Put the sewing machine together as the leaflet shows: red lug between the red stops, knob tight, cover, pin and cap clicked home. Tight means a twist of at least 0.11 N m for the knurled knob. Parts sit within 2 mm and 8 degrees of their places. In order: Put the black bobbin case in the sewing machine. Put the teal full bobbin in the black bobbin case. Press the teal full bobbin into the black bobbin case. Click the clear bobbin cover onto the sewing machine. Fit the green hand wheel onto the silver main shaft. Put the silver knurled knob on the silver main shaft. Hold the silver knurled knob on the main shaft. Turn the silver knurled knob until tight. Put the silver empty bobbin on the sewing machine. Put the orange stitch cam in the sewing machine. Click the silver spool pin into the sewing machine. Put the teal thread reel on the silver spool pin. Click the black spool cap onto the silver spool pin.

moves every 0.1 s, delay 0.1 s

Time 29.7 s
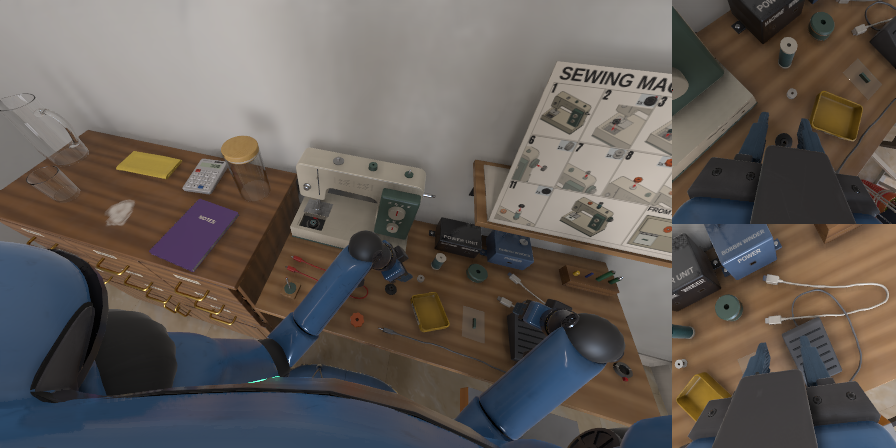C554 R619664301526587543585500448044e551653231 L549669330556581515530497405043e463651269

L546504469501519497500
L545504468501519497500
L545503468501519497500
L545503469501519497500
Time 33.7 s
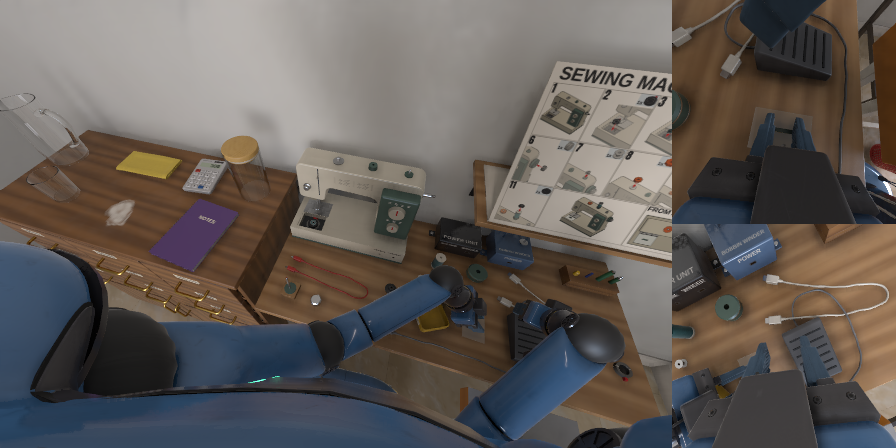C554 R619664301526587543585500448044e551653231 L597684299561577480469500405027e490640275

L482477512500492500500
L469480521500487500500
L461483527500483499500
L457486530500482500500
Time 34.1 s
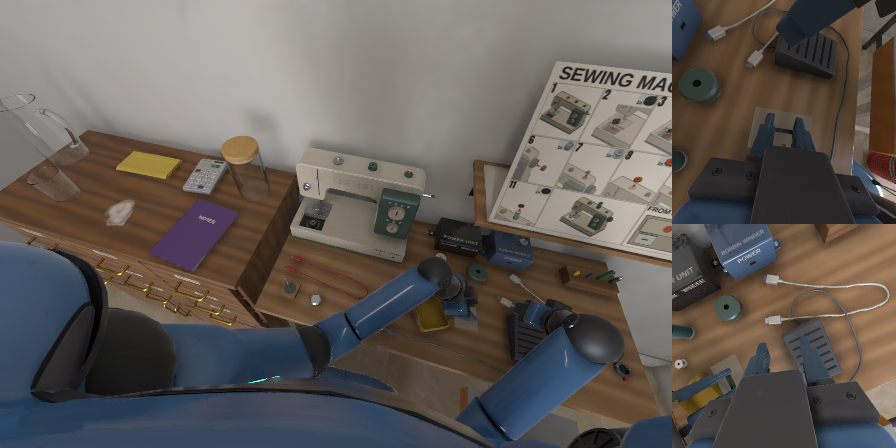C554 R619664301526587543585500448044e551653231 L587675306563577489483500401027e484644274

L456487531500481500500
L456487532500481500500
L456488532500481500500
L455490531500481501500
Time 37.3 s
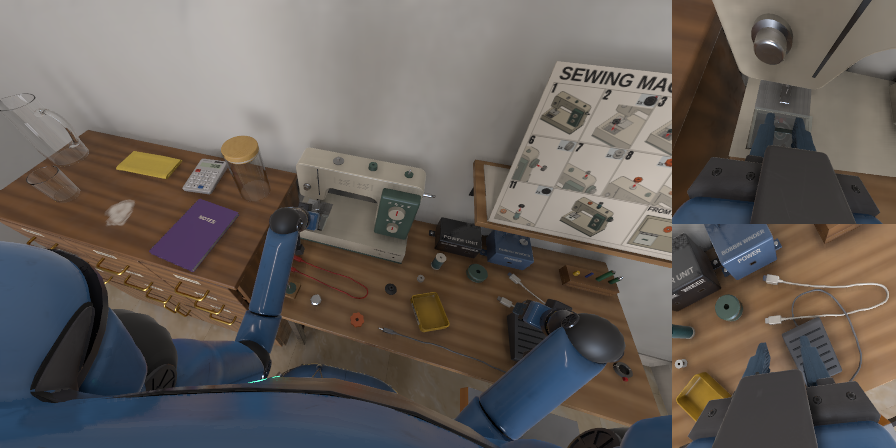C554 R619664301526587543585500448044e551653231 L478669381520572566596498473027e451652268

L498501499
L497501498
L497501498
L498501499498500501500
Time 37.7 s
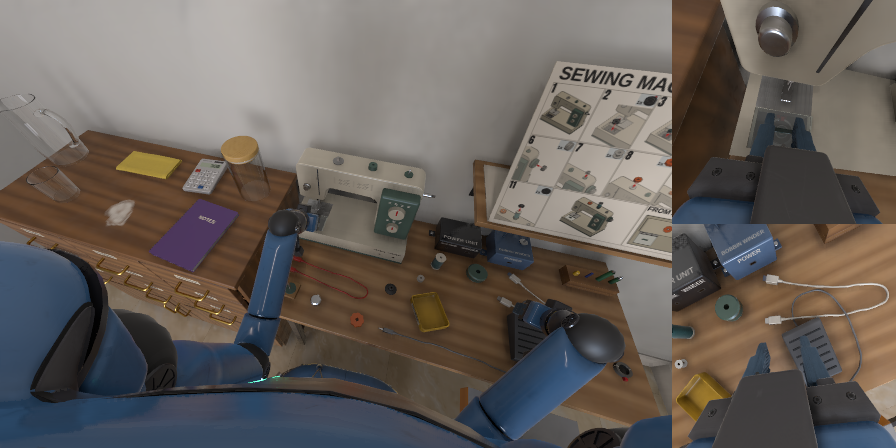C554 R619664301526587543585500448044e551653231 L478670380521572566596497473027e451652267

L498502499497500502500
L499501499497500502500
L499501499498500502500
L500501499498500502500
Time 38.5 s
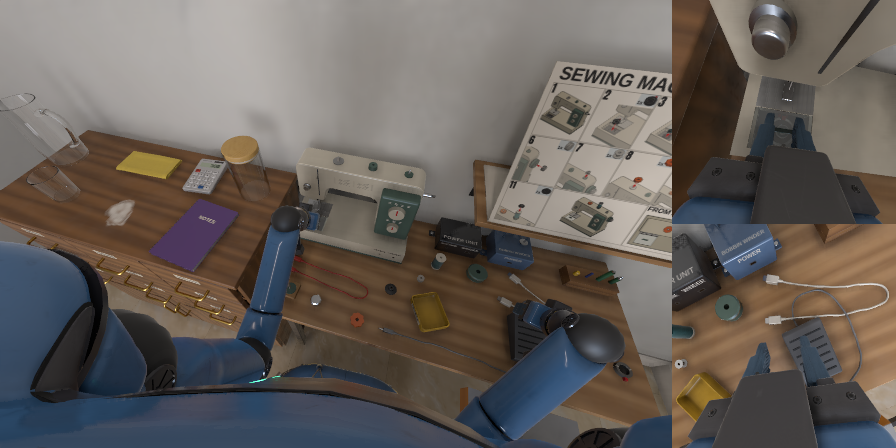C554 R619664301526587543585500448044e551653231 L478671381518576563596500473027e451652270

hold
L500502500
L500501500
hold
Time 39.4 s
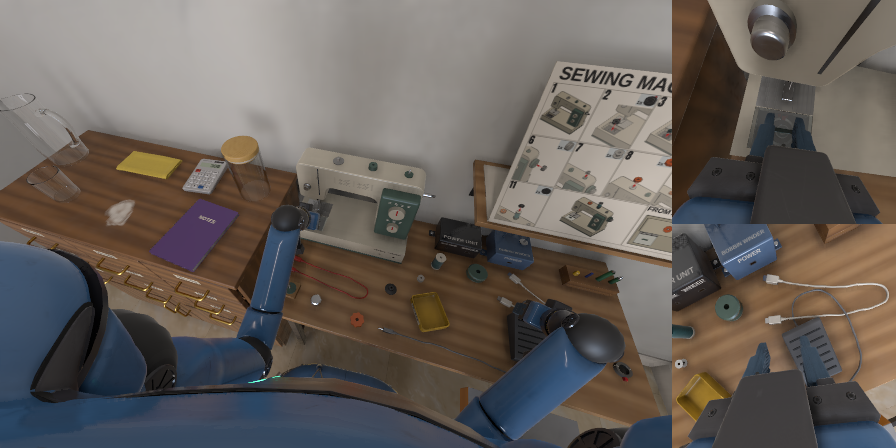C554 R619664301526587543585500448044e551653231 L478671381518576562596500473027e452652270

hold
hold
R499500501500500500529 L500498500
R497502509500499500500 L499491497
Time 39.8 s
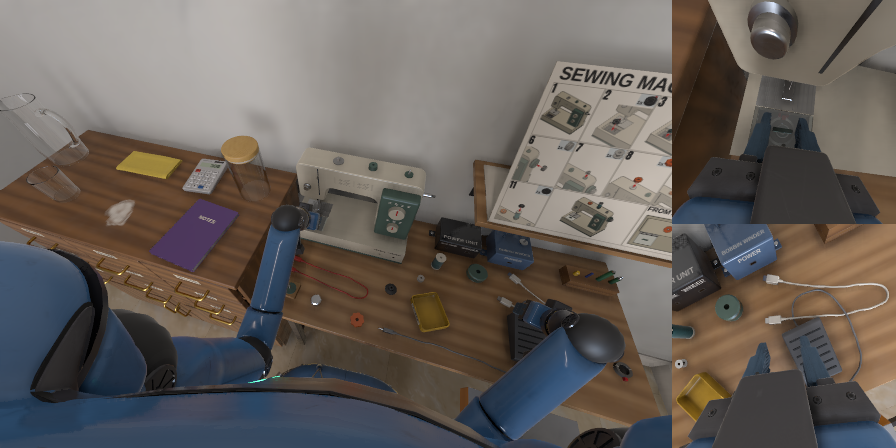C554 R619664301526587543585500448044e551653231 L478671380518577562596499473036e452652270

R494505519500498500500 L498481493
R491508530501498500500 L495473490
R488510538501497499500 L490469489
R485510543501496499500 L475471489499498500500
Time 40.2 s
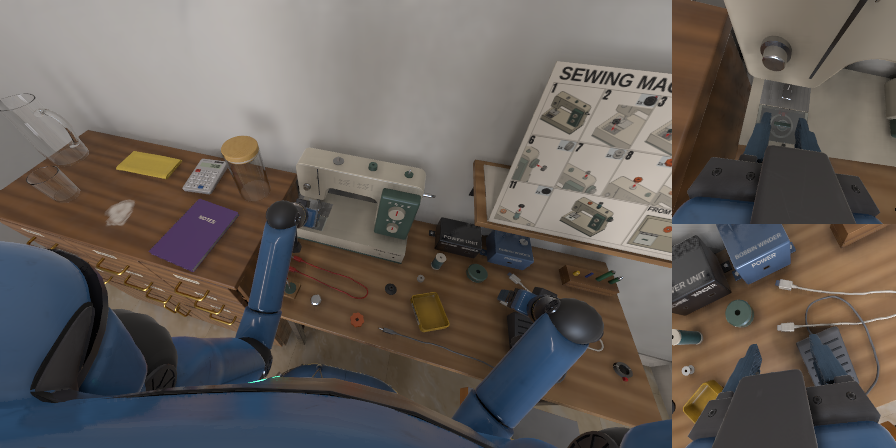C554 R616667311525586544587500450073e553653232 L476662377518576562596499473036e452652270

R485511545501496500500 L460474489499496500500
R486511543501497500500 L453476490499496500500
R487509539502497500500 L451478491498496500500
R490506529 L450479493498496501500
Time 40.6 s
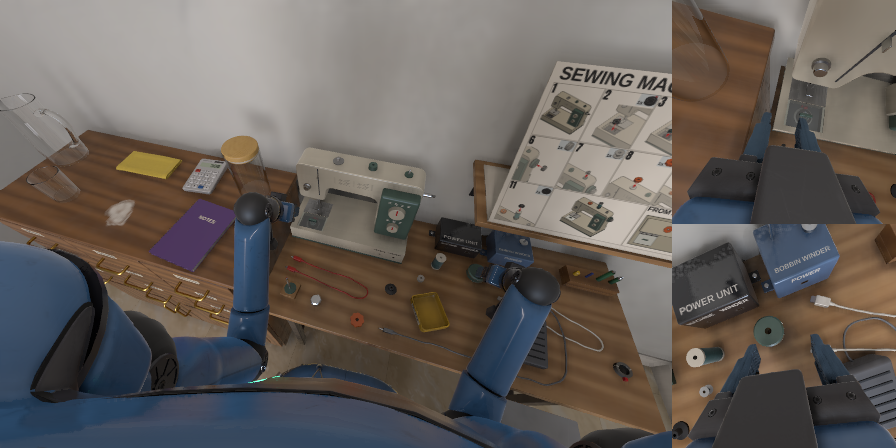C554 R610671329523586546589500455073e558653239 L459650372515577562598499478036e449652270

R494504519501498500500 L449481495498496501500
R497502509 L448484498498495500500
L446486501498495500500
L446488505498495501500
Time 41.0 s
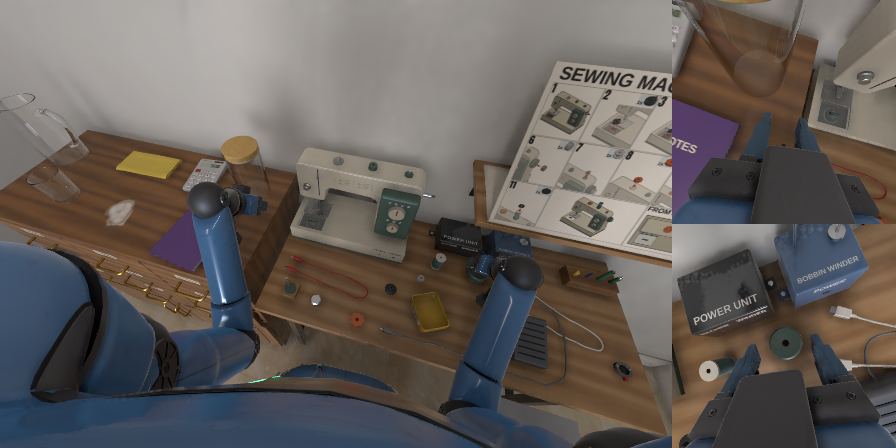C554 R607673337522585547590500457073e559652243 L437643370511579560599498484036e444650276

L447491508498495501500
L447493512498494500500
L448493515498494500500
L449493519497493501500
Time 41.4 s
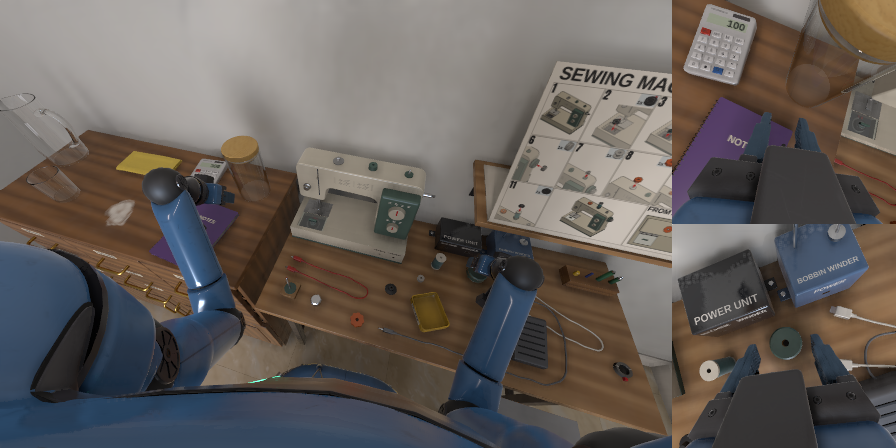C554 R607673337522585547590501457073e559652243 L416639373507580559600498491036e435647285

L451493523497492501500
L454493528497491501500
L457493532496489501500
L463494533496489501500
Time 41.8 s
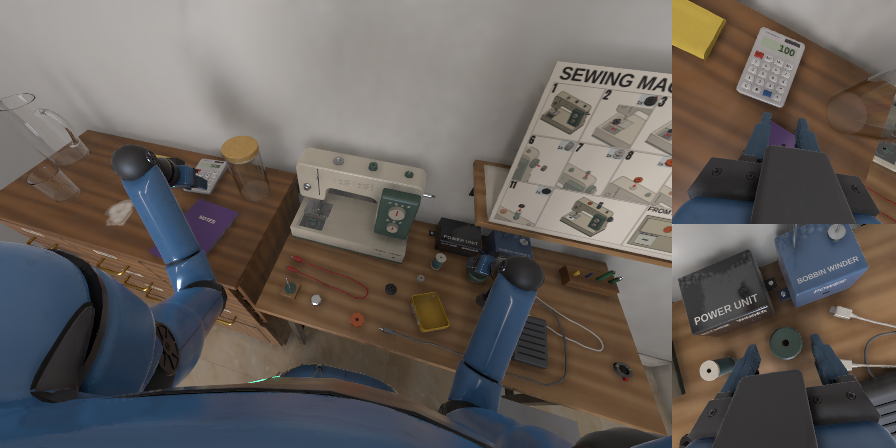C554 R607673337522585547590501457073e559652243 L395636383500583555600498502036e424639297

L469495532497490501500
L477495526498492501500
L485496518498494501500
L494498509
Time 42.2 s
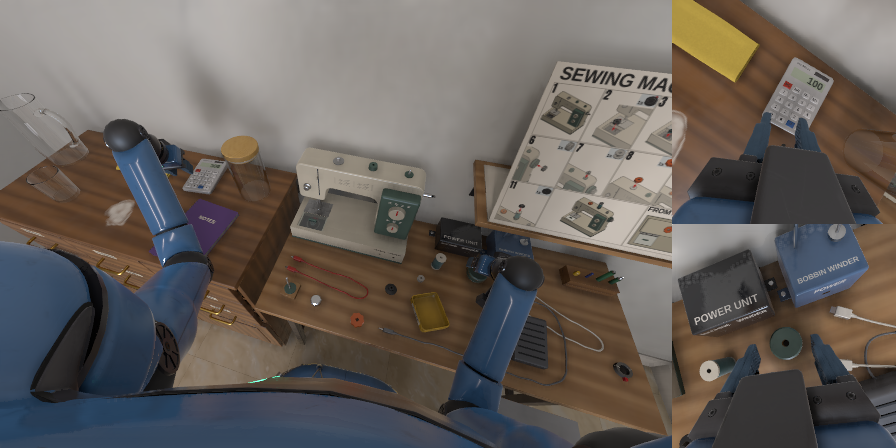C554 R607673336522585547590500457073e559652243 L379634397492586550598500517036e417628308

L499499503
hold
hold
R501509503
R502519506500500499500
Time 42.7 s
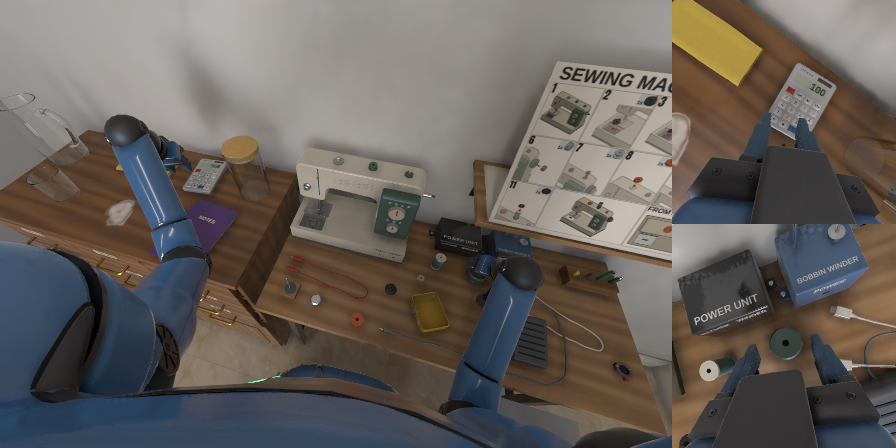C554 R607673336522585547590501457073e559652243 L378634398490587549598500519036e417626311

R502522506
R502520505
R502517504
R501513503
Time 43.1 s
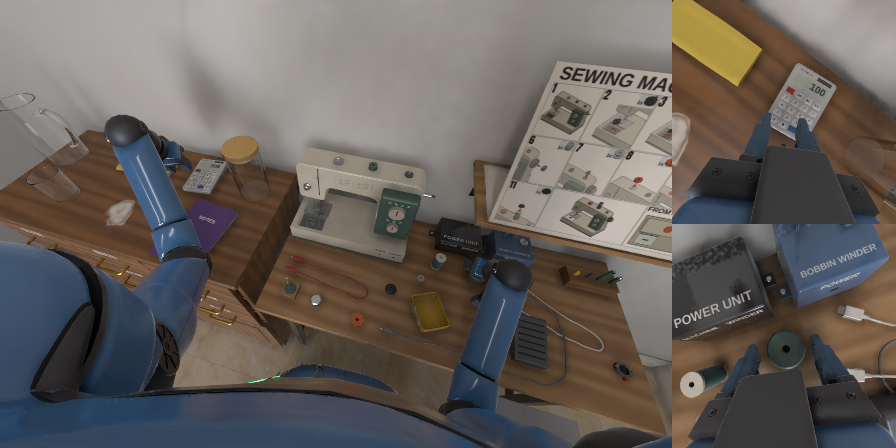C554 R608682339523585547590500457073e559653243 L378634398490587549598500519036e417626310

R501507502
hold
R500499500
hold
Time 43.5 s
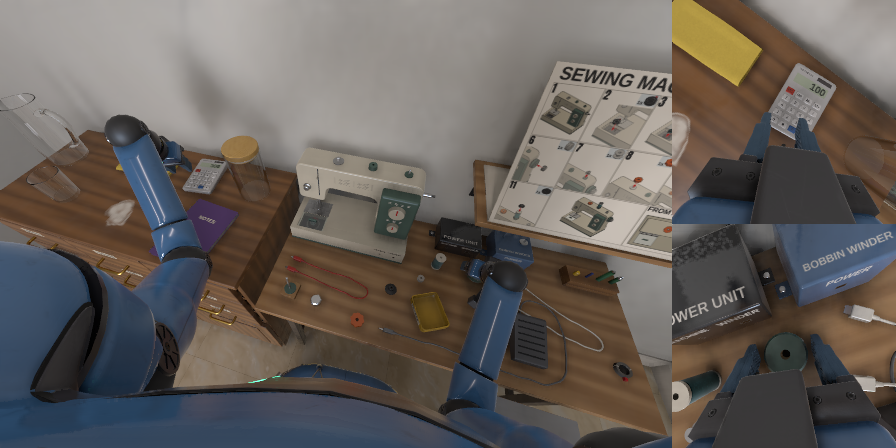C554 R608685340523585547590500457073e559652243 L378634398490587549598500519036e417626310

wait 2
R500500500500500500460
R500500500500500500460
R500500500500500500460
hold
R500499500500500500460
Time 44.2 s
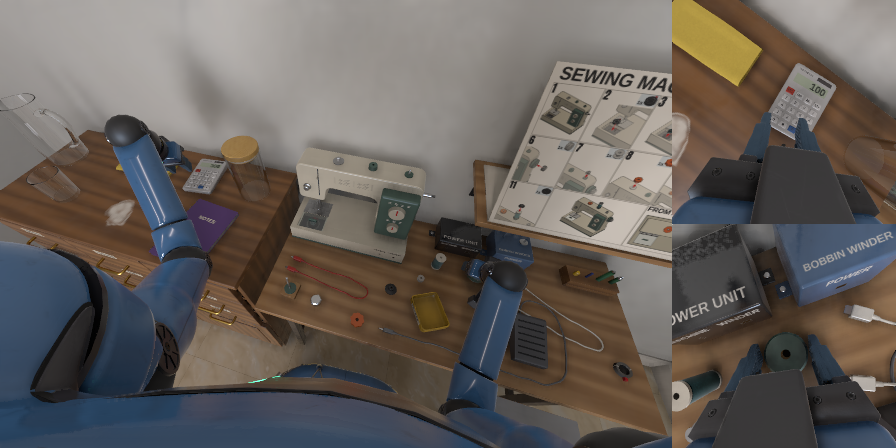C554 R608685340523585547590500457059e559653243 L378634398490587549598500519036e417626310

R500499500500500500460
R500499500500500500490
R500499499500500500490
R500500499500500500490
R500500500
hold
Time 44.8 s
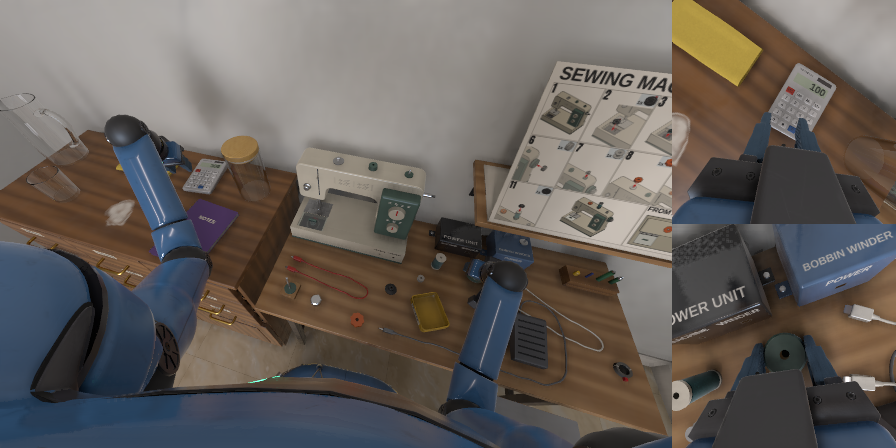C554 R608685340523585547590500457055e559653243 L378634398490587549598500519036e417626310

hold
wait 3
R499489500500500501500
R496477500501500503500
R487466500504499509500
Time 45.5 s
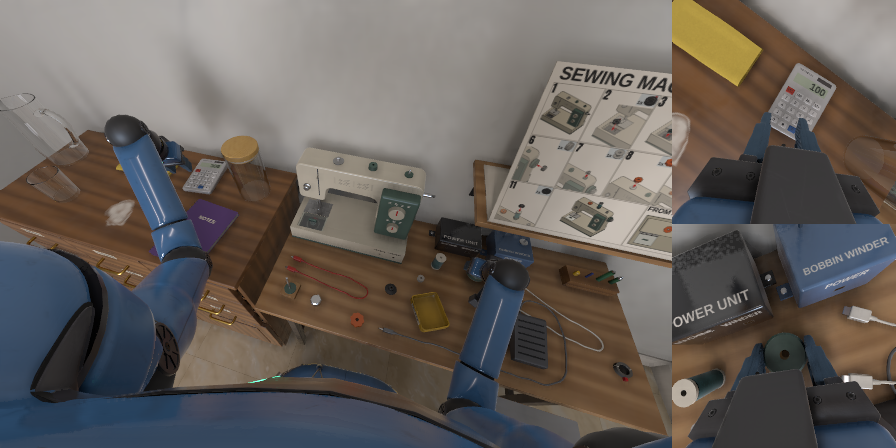C554 R608682340522585547590501457055e559652243 L378634398490587549598500519036e417626310

R476461502507498517500
R465463506509498524500
R457469510510498527500
R450481515511497529500
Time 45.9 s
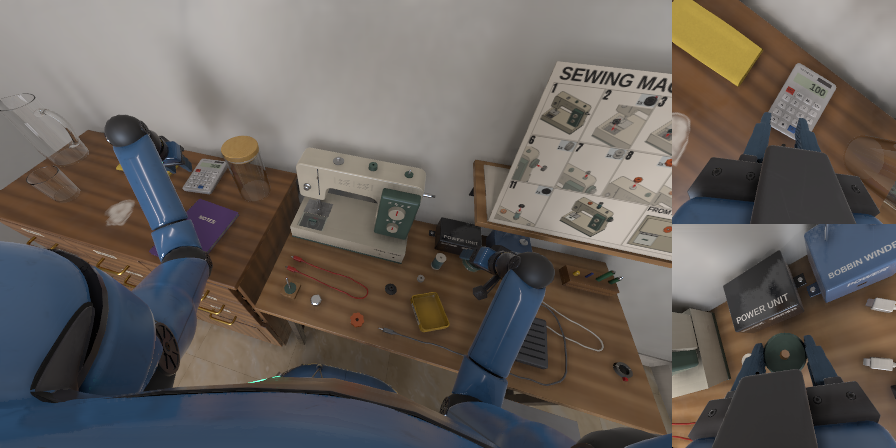C554 R596667342498582557587530460055e561652246 L378634398490586549598500519036e417626310

R447491520512496530500
R452492522512497530500
R461488523512497529500
R475482525512497529500
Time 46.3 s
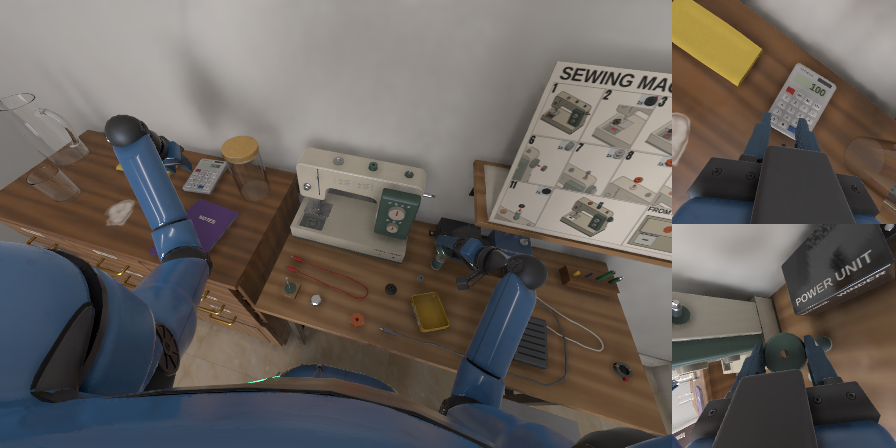C554 R575662350462563568566569472055e561652245 L379634398490587549598500519036e417626310

R489475527512497530500
R505468528511497530500
R517463529511498529500
R521462528511498527500
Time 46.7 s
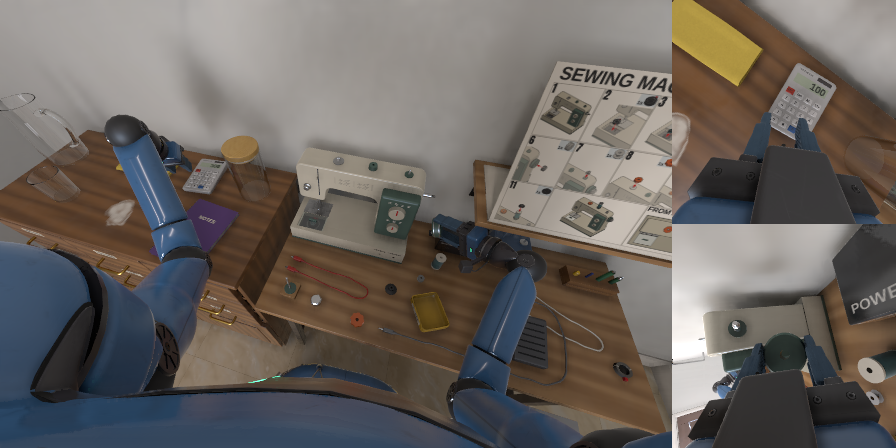C554 R572650362438529573530595488055e565651251 L379634398490587549598500519036e417626310

R519465526510498524500
R509477522506499515500
R499489516503500507500
R496496509
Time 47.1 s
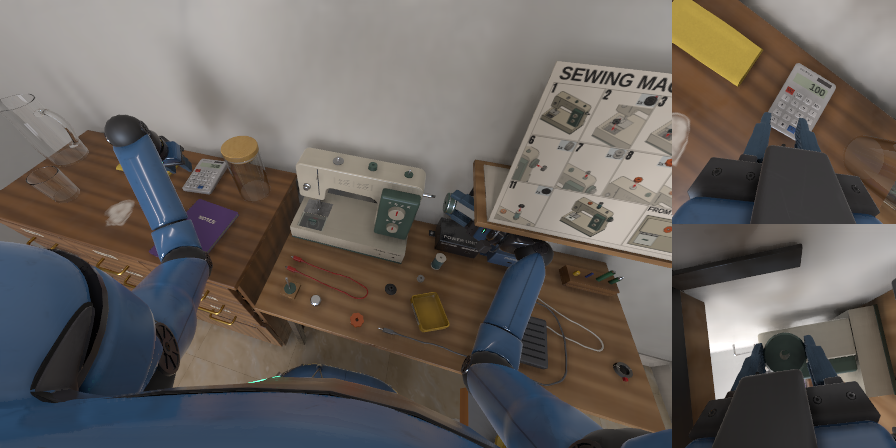C554 R578638373432501573501600499055e574646263 L378634398490587549598500519036e417626310

hold
hold
hold
hold
R493499501
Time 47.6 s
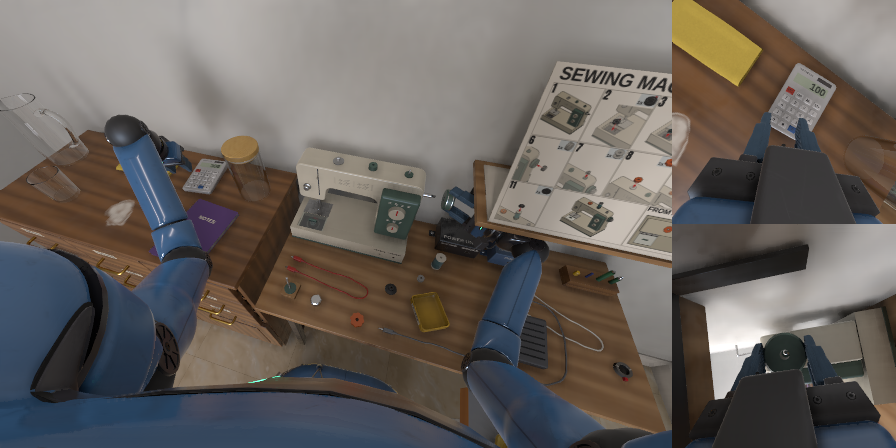C554 R577637374432500573500600500055e574645264 L378634398490587549598500519036e417626310

R487498503
R485498504
R487499503
R489499503
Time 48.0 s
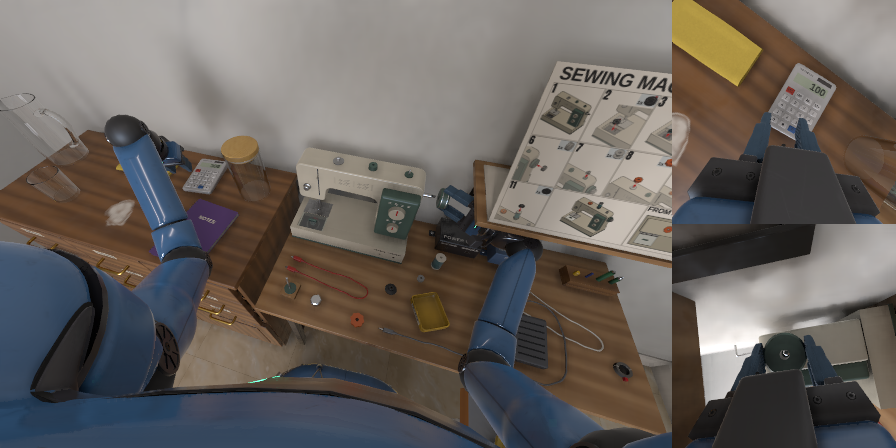C554 R573637375432500573500600500055e572646264 L379634398490587549598500519036e417626310

R492499502
R495500501
hold
hold
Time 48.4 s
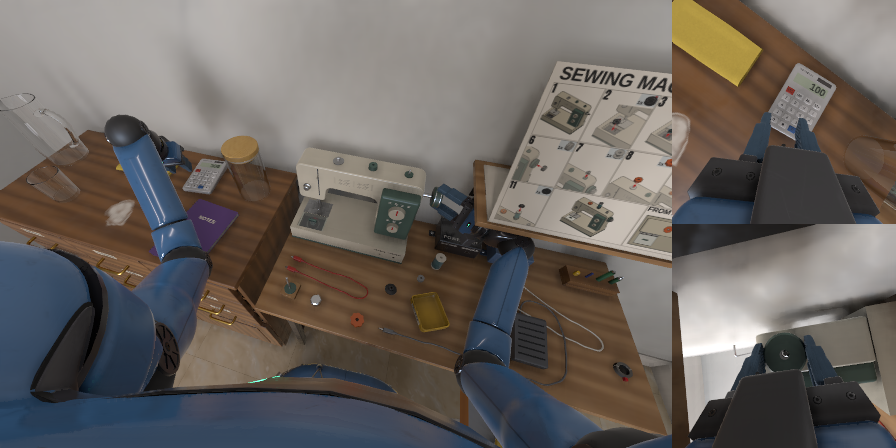C554 R569637376432500573500600500055e571646264 L378634398490587549598500519036e417626310

hold
R499499500
R497499501
R496499501
R495499501
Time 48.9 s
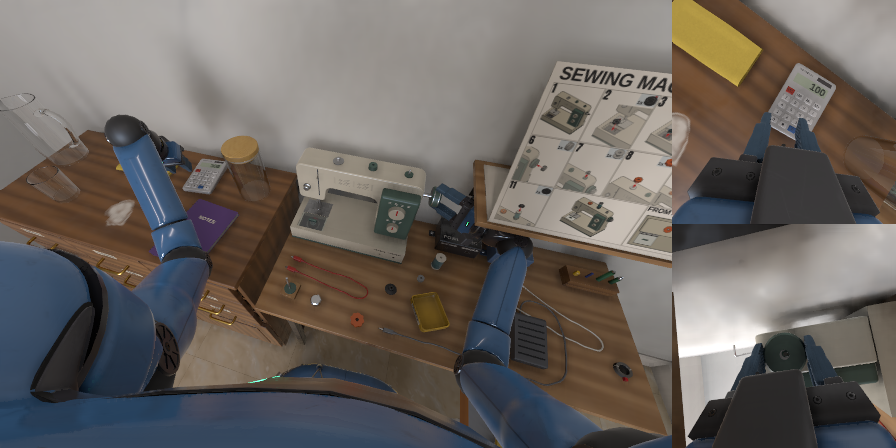C554 R568637377432500573500600500055e571646264 L378634398490587549598500519036e417626310

R495499501
R495500501
R495500501
R495499501
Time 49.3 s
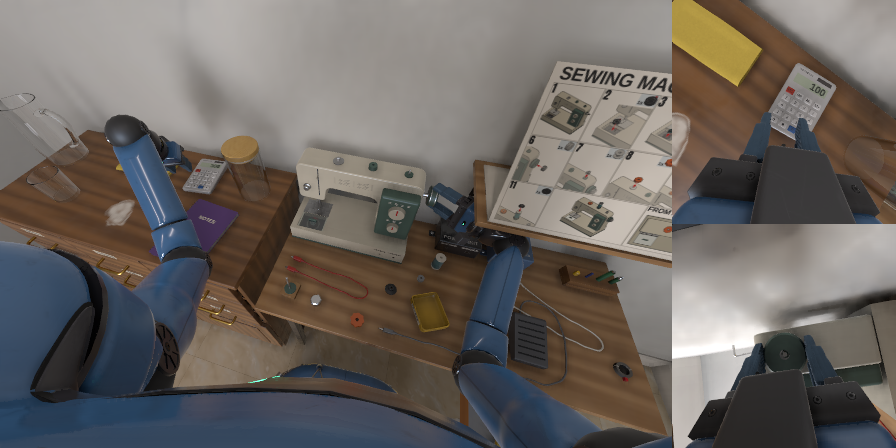C554 R566637377432500573500600500055e570646264 L378634398490587549598500519036e417626310

R495499501
R495499501
R495499501
R495500501
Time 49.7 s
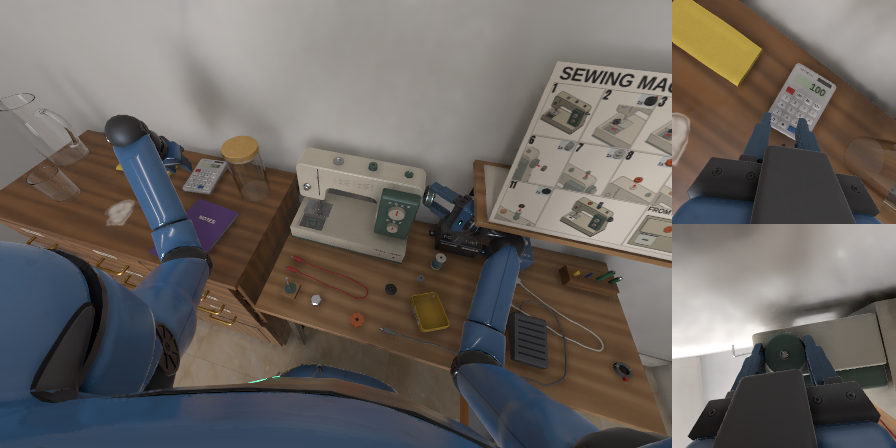C554 R564637378432500573500600500055e569647263 L378634398490587549598500519036e417626310

R496500501
hold
R499499500
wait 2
R499499500499500500514
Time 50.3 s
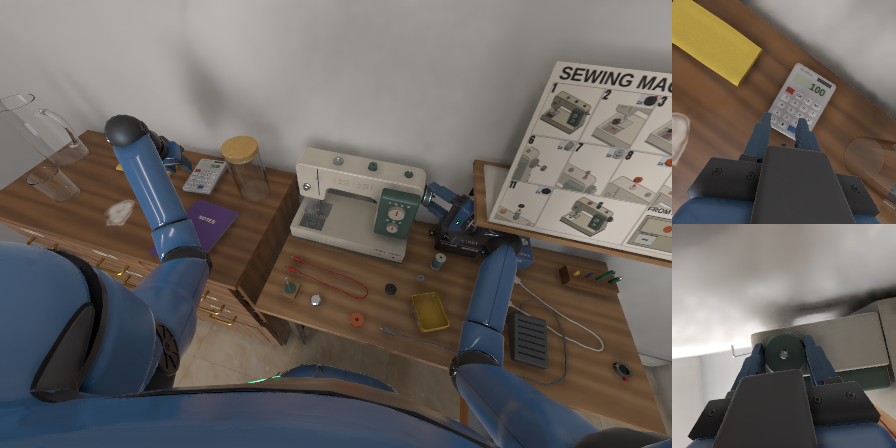C554 R563637378432500573500600500055e568647263 L378634398490587549598500519036e417626310

R499499500499500500511
hold
hold
hold
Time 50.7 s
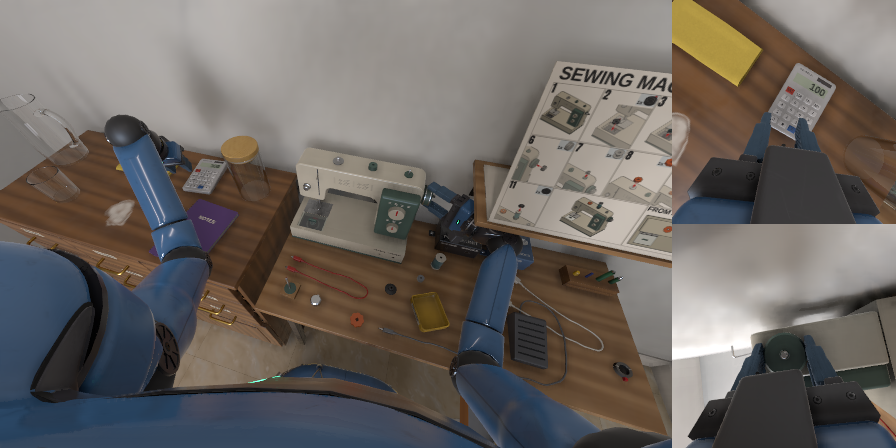C554 R562637378432501573500600499062e568647263 L378634398490587549598500519036e417626310

hold
R504500497
R512500491
R518501484501500500500
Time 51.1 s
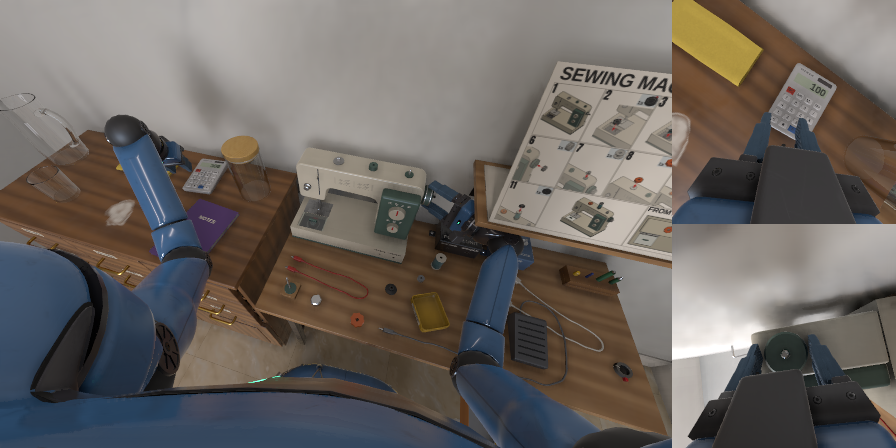C554 R564637377432501573500600499066e569647263 L379634398490587549598500519036e417626310

R520502477501499498500
R506506471502495493480
R482513466503491486500
R465517464504488482500
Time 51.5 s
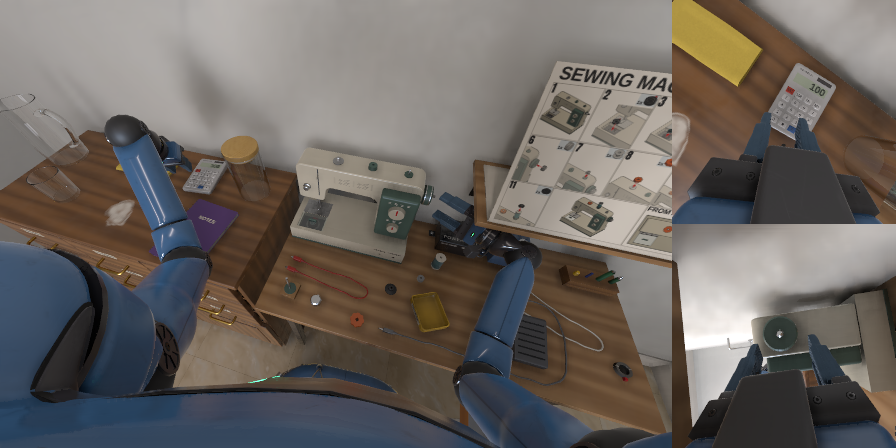C554 R568639366429504570508600502066e569648259 L378634398490587549598500519036e417626310

R459519463505486480500
R459520463505486480500
R459520463505486480500
R458519465505485479500
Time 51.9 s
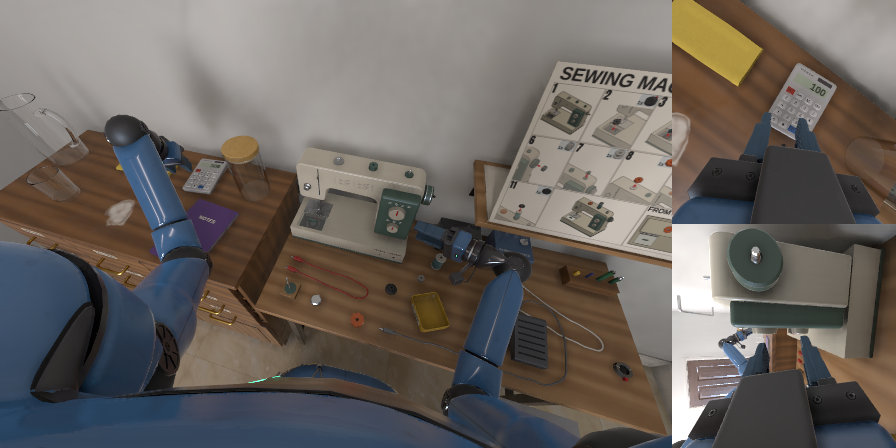C554 R551647350421522557535593513046e563651249 L379634398490587549598500519036e417626310

R457519468505485478500
R456519470505485478500
R454518473505484478500
R453517476505483477500
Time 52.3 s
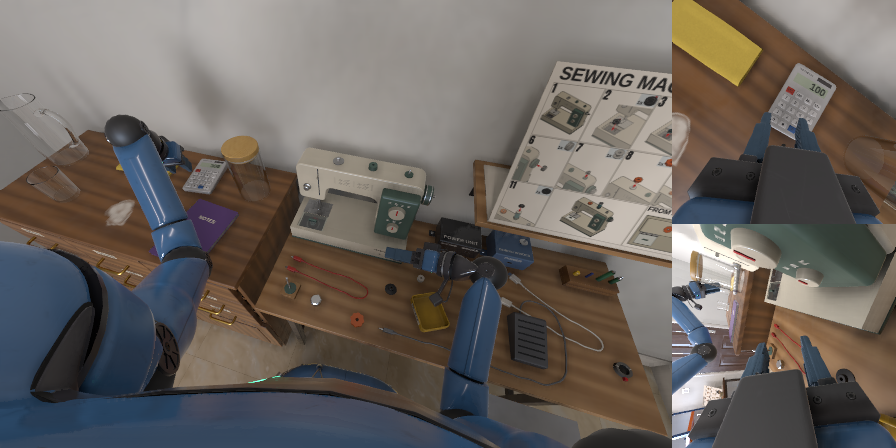C554 R535655338420542544556578529046e556653240 L378634398490587549598500519036e417626310

R454516479506484476500
R454516480506484476500
R454516480506484476500
R454516481506483476500
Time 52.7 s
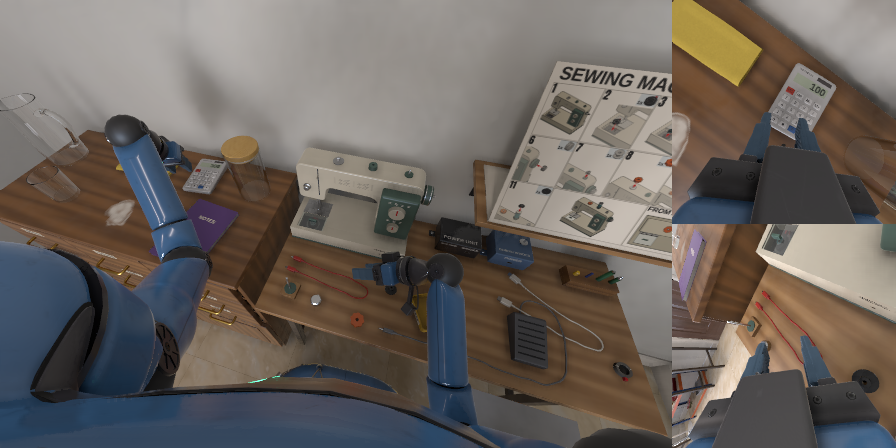C554 R512663327433569529571547553046e554653236 L378634398490587549598500519036e417626310

R455515482506483476500
R456514483505484476500
R459514484505485477500
R466511486505487481500
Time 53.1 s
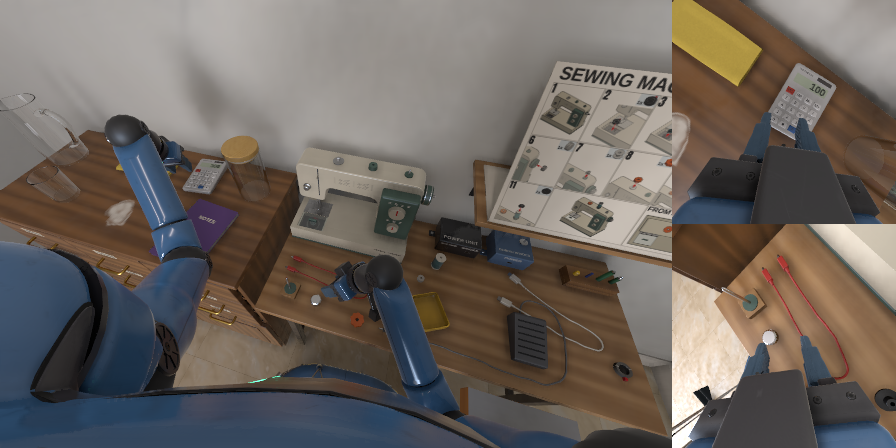C554 R495669319453585522568519571046e551653240 L378634398490587549598500519036e417626310

R476507490503491487500
R487504494502495493500
R495502498501498497500
hold
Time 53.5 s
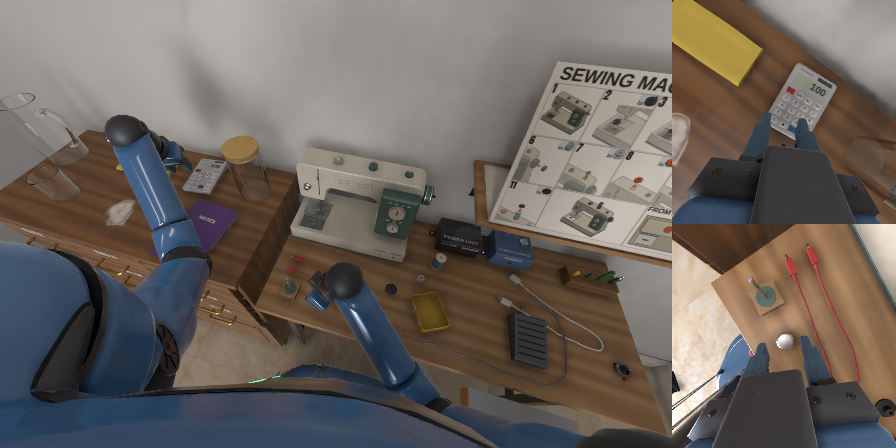C554 R483673315469593522559500581046e546652244 L379634398490587549598500519036e417626310

hold
hold
R500501500
R499508500
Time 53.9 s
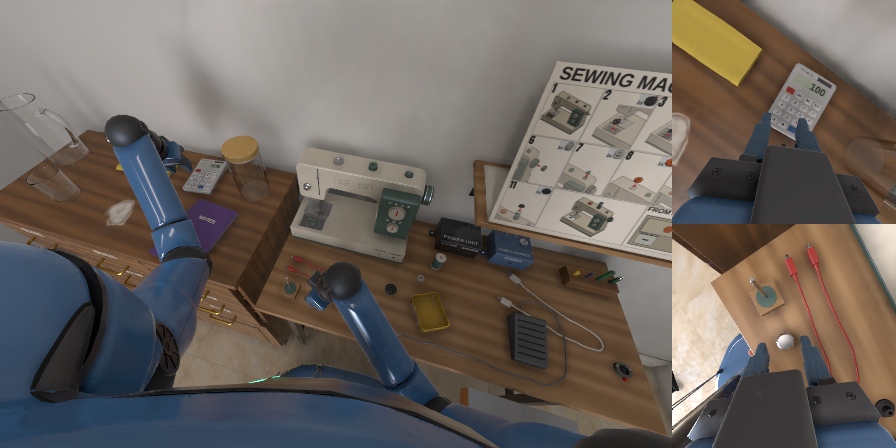C554 R483673315470593522559500581046e546652244 L379634398490587549598500519036e417626310

R498517501499499500500
R497522502
R496522502
R497518501
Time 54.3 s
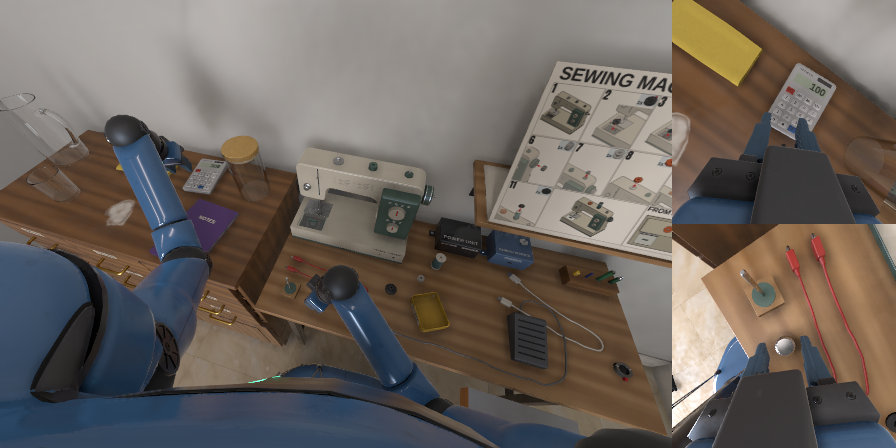C554 R482681315470593521558501582046e546652243 L378634398490587549598500519036e417626310

R498513501
R499507500
hold
hold
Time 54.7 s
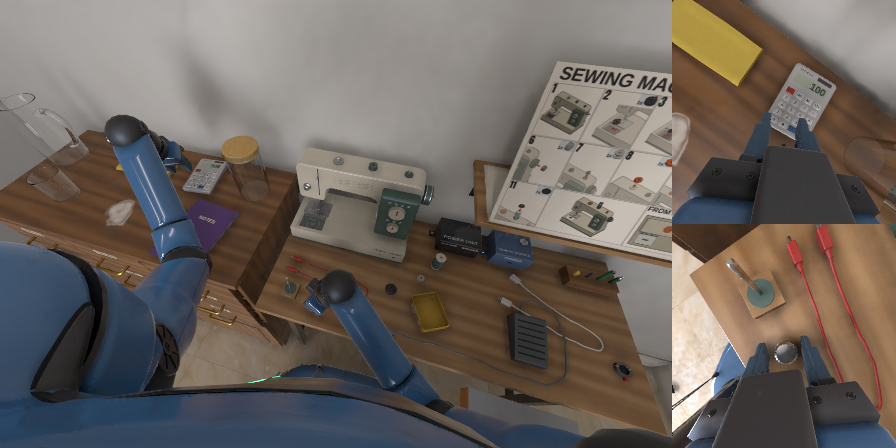C554 R481686316469593521558501582046e547652243 L379634398490587549598500519036e417626310

hold
hold
hold
hold
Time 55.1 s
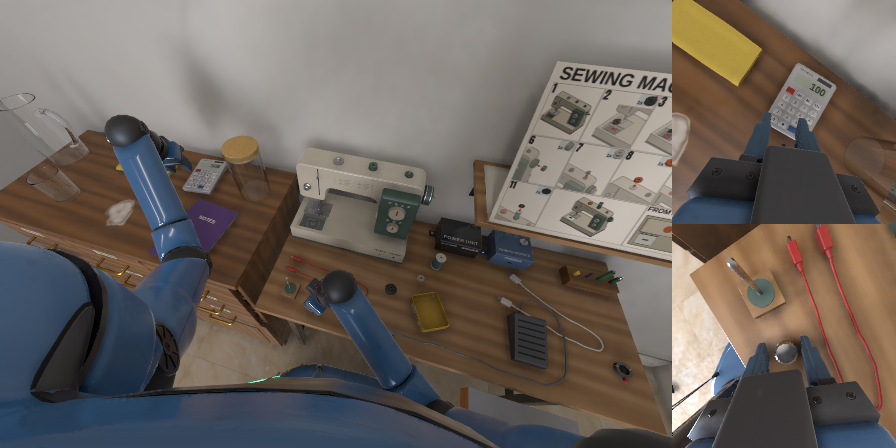C554 R481686316469593521558501582046e547652243 L379634398490587549598500519036e417626310

R500500500500500500460
R500500500500500500460
R500500500500500500460
hold
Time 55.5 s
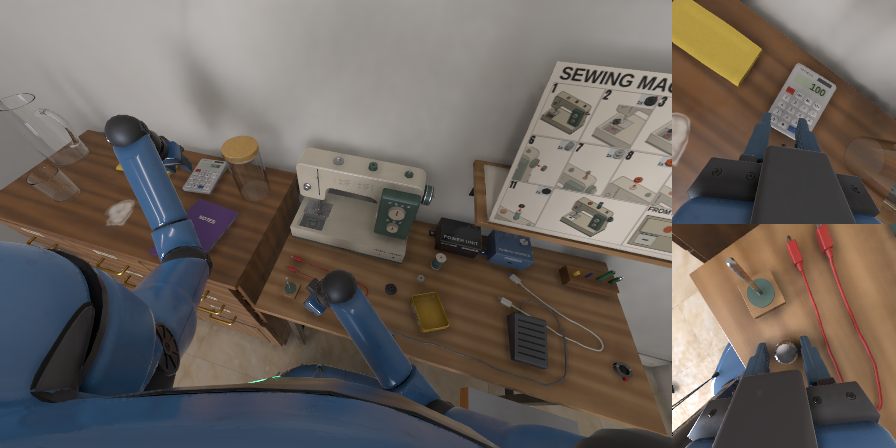C554 R481686316469593521558501582038e547652243 L379634398490587549598500519036e417626310

R500499500500500500468
hold
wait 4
R502489501500500501500
R507479503501500502500
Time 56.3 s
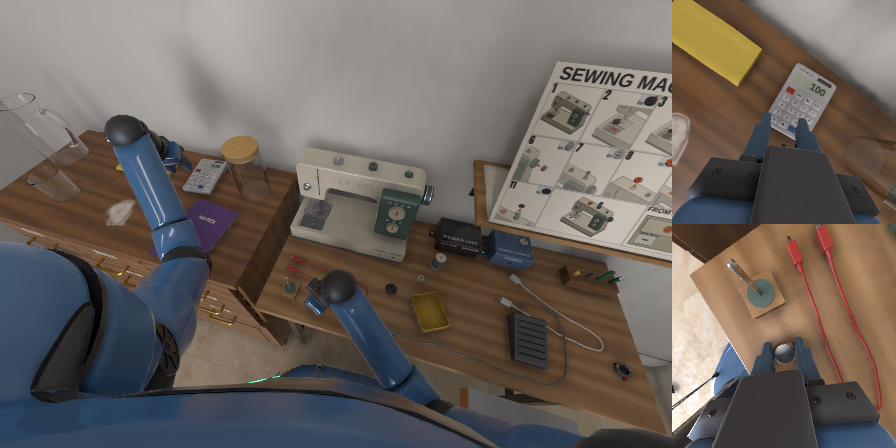C554 R481686316469593521558501582031e547652243 L379634398490587549598500519036e417626310

R521477508502500507500
R535480513502500511500
R543482517503501514500
R546484518504501515500
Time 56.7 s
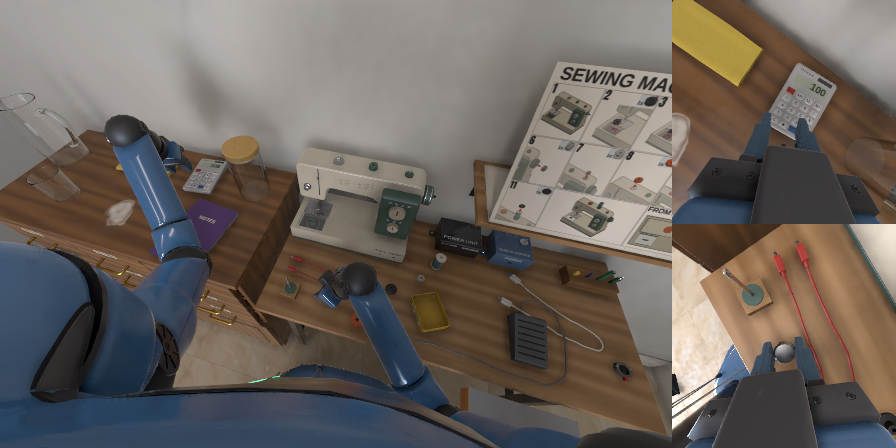C554 R490677319460589523558505582031e550653241 L379634398490587549598500519036e417626310

R547484519505501516500
R547484520504501516500
R547483520504501516500
R546482520504501517500
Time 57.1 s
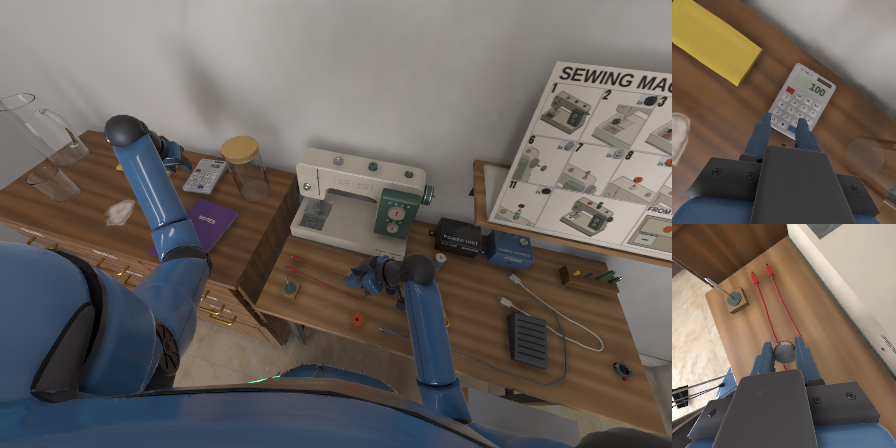C554 R510670328440575528556514581031e554653237 L378634398490586549598500519036e417626311

R546481520505502518500
R546480521505502519500
R545480521505501519500
R545479522505501520500
